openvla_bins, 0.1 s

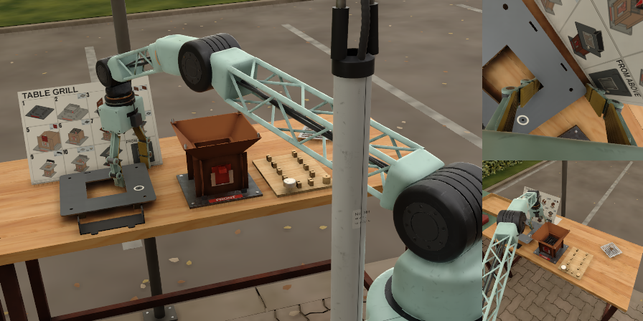R -344 36 1950, 7 89 45, 49 -42 76, 119. Camera 852, -5 -90 -42

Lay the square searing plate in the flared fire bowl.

128 123 125 131 130 127 158
